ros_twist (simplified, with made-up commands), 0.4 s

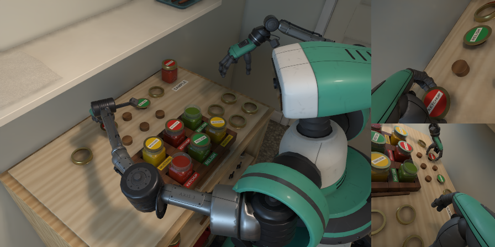R 464 -333 187, 0 0 -100, 70 71 0, 89, tips 15 -6 125, 24 99 126, 6 99 126, -10 40 66, -22 39 59. L 754 97 40, 4 -3 -100, -87 50 -5, 60, tips 15 -9 124, 24 -86 126, 6 -84 126, -10 -40 64, -21 -40 57. Base. Camera 76 574 812, 41 -60 -69, -81 -59 4

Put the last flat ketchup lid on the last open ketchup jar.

right_twist: {linear: {x: 0.000, y: 0.000, z: 0.000}, angular: {x: 0.00, y: 0.00, z: 0.00}}
right_gripper: {position: 0.089}
right_thumb: {thumb_x: 0.000, thumb_y: 0.000, thumb_z: 0.000}
right_index: {index_x: 0.000, index_y: 0.000, index_z: 0.000}
right_middle: {middle_x: 0.000, middle_y: 0.000, middle_z: 0.000}
right_ring: {ring_x: 0.000, ring_y: 0.000, ring_z: 0.000}
right_little: {little_x: 0.000, little_y: 0.000, little_z: 0.000}
left_twist: {linear: {x: -0.124, y: 0.011, z: 0.099}, angular: {x: 0.01, y: -0.01, z: -0.34}}
left_gripper: {position: 0.058}
left_thumb: {thumb_x: 0.000, thumb_y: -0.003, thumb_z: 0.000}
left_index: {index_x: 0.000, index_y: 0.000, index_z: 0.000}
left_middle: {middle_x: 0.000, middle_y: 0.003, middle_z: 0.000}
left_ring: {ring_x: 0.000, ring_y: 0.000, ring_z: 0.000}
left_little: {little_x: 0.000, little_y: 0.000, little_z: 0.000}
cmd_vel: {linear: {x: 0.000, y: 0.000}, angular: {z: 0.000}}
